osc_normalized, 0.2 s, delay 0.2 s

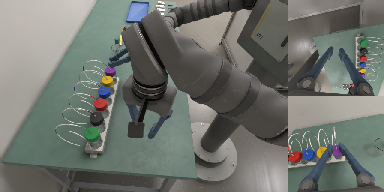R 703 -210 958, 78 -25 -58, -31 -95 0, 20. L 657 242 1092, 0 0 -100, 79 -61 0, 20. Camera 727 450 1490, -18 -61 -77, -97 24 3

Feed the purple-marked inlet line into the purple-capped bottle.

[-0.156, 0.001, 0.096, 0.037, 0.124, 0.005, 0.03, 0.000, 0.000, 0.000, 0.000, 0.000, 0.000, 0.67]
